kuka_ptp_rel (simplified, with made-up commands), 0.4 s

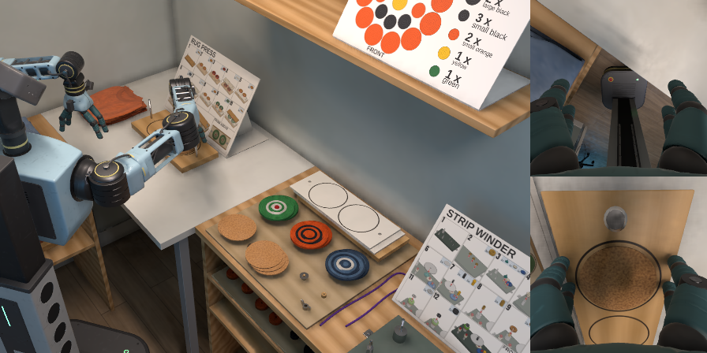R joints 93 24 -103 54 99 -82 -116, 612 -199 44, 0 0 -100, -82 57 0, 112, tips 19 -66 131, 19 66 131, -19 67 131, -19 -66 131. L joints 105 28 -85 105 -74 98 -12, 408 52 190, 0 0 -100, 0 -100 0, 112, tips 19 66 131, 19 -66 131, -19 -66 131, -19 66 131. Torso joints 607. Base. Camera -934 -933 1257, 75 22 -63, 28 -96 1

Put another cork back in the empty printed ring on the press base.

R: PTP_REL {A1 -0.08, A2 0.10, A3 0.05, A4 -0.07, A5 -0.06, A6 0.02, A7 -0.16}
